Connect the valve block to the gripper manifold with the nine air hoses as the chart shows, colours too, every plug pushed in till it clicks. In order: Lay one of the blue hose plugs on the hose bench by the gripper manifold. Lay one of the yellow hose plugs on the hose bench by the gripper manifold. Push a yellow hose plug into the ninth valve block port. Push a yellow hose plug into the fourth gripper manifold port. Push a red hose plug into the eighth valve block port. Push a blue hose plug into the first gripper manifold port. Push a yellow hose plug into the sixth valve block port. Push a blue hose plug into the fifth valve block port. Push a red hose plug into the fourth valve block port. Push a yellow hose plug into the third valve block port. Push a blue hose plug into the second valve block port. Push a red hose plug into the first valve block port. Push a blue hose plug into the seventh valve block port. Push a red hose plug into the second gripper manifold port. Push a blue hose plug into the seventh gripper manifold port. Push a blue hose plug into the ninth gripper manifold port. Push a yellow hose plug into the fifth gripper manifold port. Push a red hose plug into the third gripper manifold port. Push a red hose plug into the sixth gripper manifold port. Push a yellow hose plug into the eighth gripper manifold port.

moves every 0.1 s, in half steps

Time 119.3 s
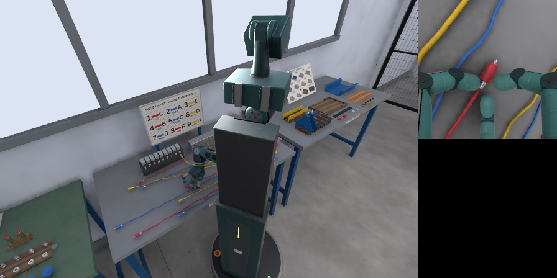C538 R449755463445583490443472577022t500481636i516509637m483510636e527695448

R492512499
R496510500
R496510500
Rt500503501i497498500m502499500
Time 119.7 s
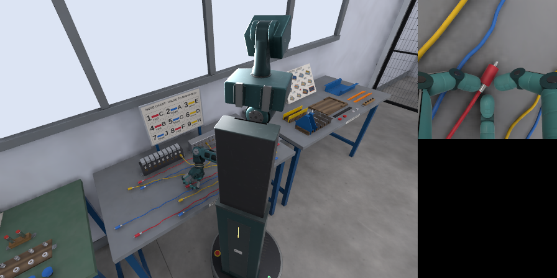C538 R449756463445583489443473577021t500482635i516509637m483510636e526694449

Rt500505501i495497500m504498500
Rm504498500
R496508502t500504501i495497500m504497500
Rt500499500i500500499m504497500
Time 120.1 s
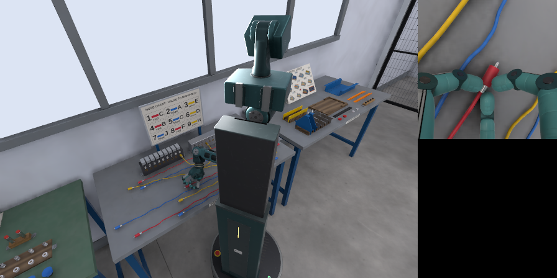C538 R449756463445583489443473577013t500485637i513508637m488507637e526694449

Rm504497500
R496510502502500500500i500500499m504497500
Rt500502500i497498499m501499499
Rt500504499i494497497m503498497
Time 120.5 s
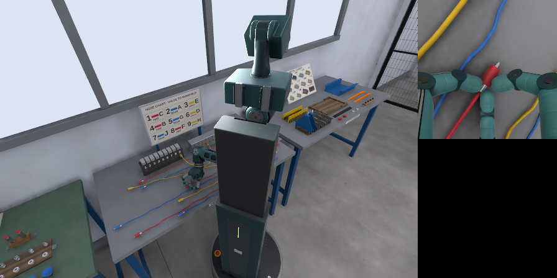C538 R448756463446583488442473577011t500484636i513508636m490506637e525694449

Rm503498496
R498508502
hold
Rt500504498i496498499m505497496
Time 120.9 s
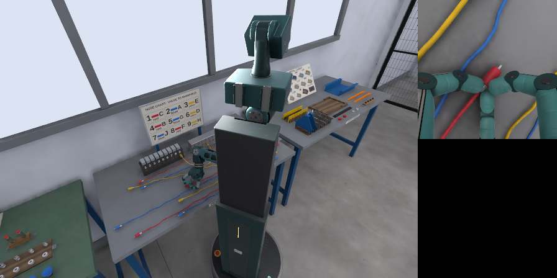C538 R448756463446583489442473577008t500485635i510506634m490506636e525694449

R498510502t500503499i498499500m503498498
hold
hold
R498508502
R498502502
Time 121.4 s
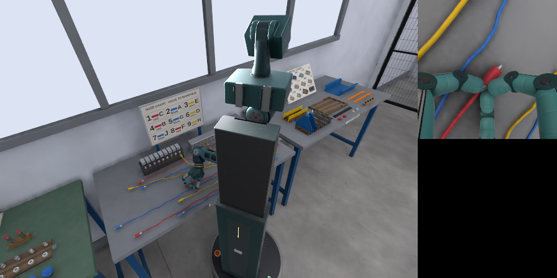C538 R448756463445583489443473577007t500486635i509505634m490506636e525694449

R498496502
R498482502t500504499i498499500m504497497
R500470500t500504498i497498499m505497496
R502466500m504498497
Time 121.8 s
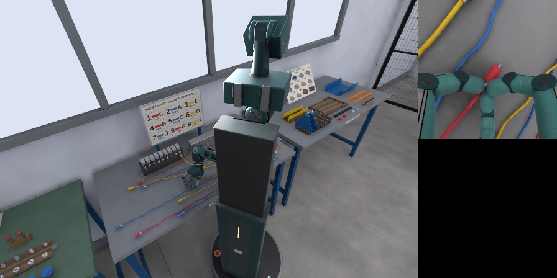C538 R448752463445583489443472577004t500487636i507504633m491505636e526695449

R502470500t500502499i500500501m503498498
R500482500
hold
Rt500503499i499500500m504497497
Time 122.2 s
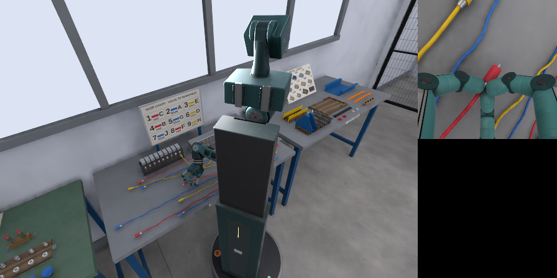C538 R448748463445583489443472577004t500487636i507504634m491505636e526695449

hold
R500498500t500502499i500500501m503498498
R498494506500506500500t500503499m504498498
R497492512500514502500t500503498i499500500m505497497
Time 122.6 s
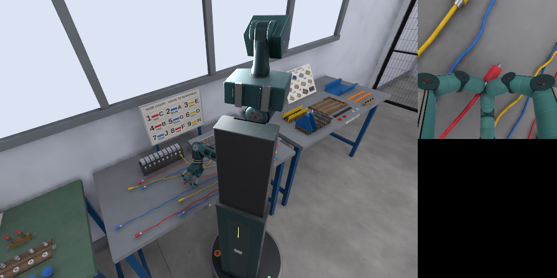C538 R448748464445583491445472579004t500487636i507504634m491505637e526695449

R495488518500520502500m504498498
R492486522500524502500t500504498m505497497
R492484528500528504500i499499499m505497496
R490482531500532504500
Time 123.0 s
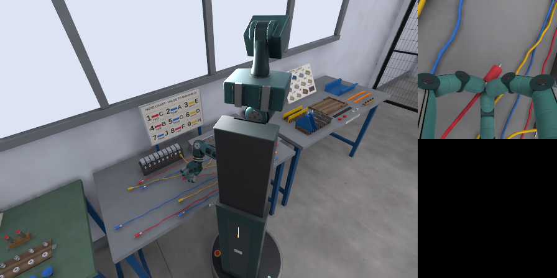C538 R446745470442582502462471588003t500488637i506504634m491505637e528695448

R490482533500536504500
R490482533500536504500
R490484531502534504500
R488484531502534504500
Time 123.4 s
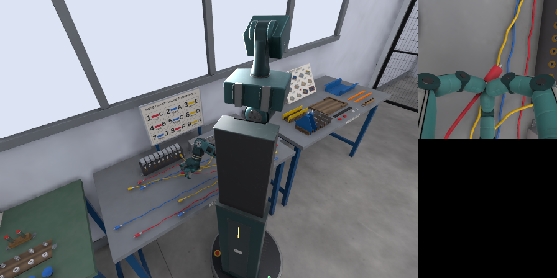C538 R444741477443580518487470595003t500488637i506504634m491505637e529695448

R488486531502536504500
R488488533502536504500
R490492531502534502500
R488492533502534502500
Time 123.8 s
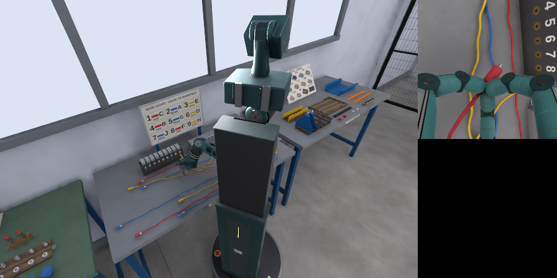C538 R441739484447579531510469595003t500488637i506504634m491505637e529696447

R488494533502536504500
R488498533502536504500
R488500531502534502500
R488500531504534502500
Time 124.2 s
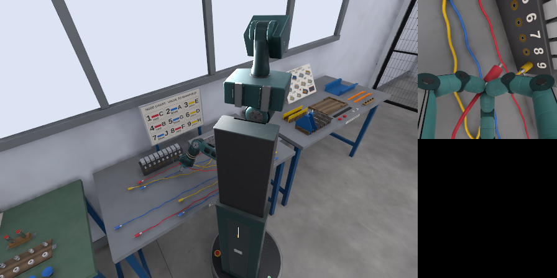C538 R439738493457577547539469587003t500488637i506504634m491505637e527695448

R487504535504534502500
R485510539502534504500
R477518546502532502500
R472526554504528502500t500504497i498499499m506496495
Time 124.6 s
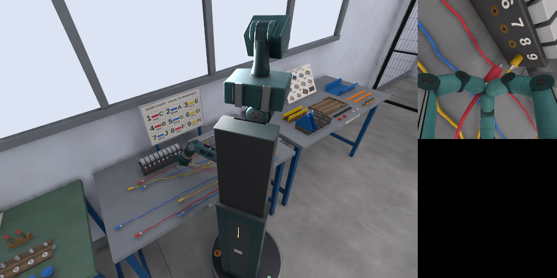C538 R435741502469576558559468574003t500488637i506504634m491505637e522693450

R472526552502520502500t500505497m507496495
R477526542500510500500i497498499
R482520529500504500500
R489514517m508496495
